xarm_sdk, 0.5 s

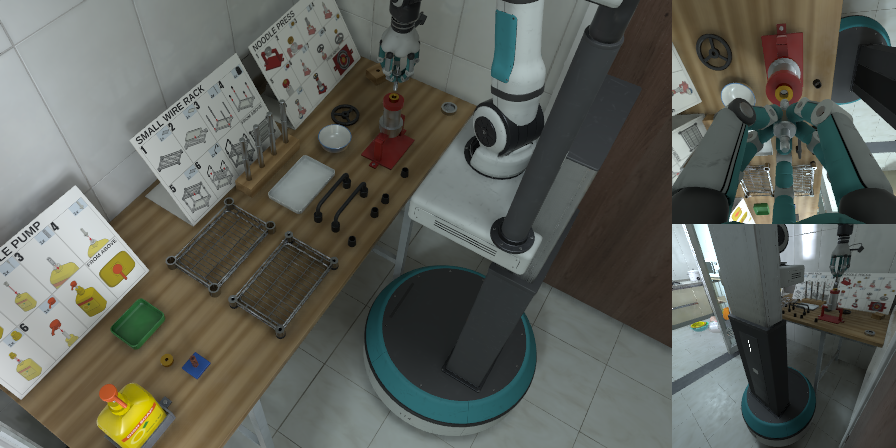R 423 -185 1058, 0 0 -100, -52 85 0, 18, tips 0 -16 147, 16 -5 147, 10 15 147, -10 14 146, -16 -5 147. Base. Camera -117 936 2093, 32 -48 -82, -83 -56 1
arm.set_servo_cartesian([423.2, -184.6, 1058.5, -179.9, 0.0, -148.4])
arm.set_gripper_position(99)
arm.move_thumb(0.0, -16.3, 146.5)
arm.move_index(16.5, -5.2, 146.9)
arm.move_middle(10.4, 14.6, 146.5)
arm.move_ring(-10.1, 14.2, 146.4)
arm.move_little(-15.6, -4.6, 147.2)
base.move(0.0, 0.0, 0.0)

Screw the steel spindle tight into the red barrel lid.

arm.set_servo_cartesian([424.5, -185.1, 1033.3, -180.0, -0.1, -141.9])
arm.set_gripper_position(18)
arm.move_thumb(0.0, -3.3, 139.3)
arm.move_index(-2.5, 0.1, 135.8)
arm.move_middle(0.4, -2.4, 135.6)
arm.move_ring(1.0, 0.2, 135.4)
arm.move_little(4.4, 1.4, 135.2)
base.move(0.1, 0.1, 0.0)
